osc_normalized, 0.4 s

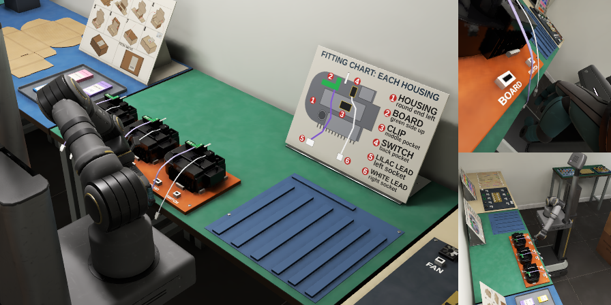R 294 263 -10, -4 0 -100, 1 -100 0, 16, tips 14 19 91, 14 59 92, 6 36 60. Base. Camera -512 -936 1079, 57 61 -55, 73 -69 -1

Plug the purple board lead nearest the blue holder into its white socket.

[-0.033, 0.000, 0.028, 0.000, -0.069, 0.000, 0.61, 0.000, 0.000, 0.000, 0.000, -0.006, 0.000, 0.000, 0.000, 0.000, 0.000, 0.000, 0.000]
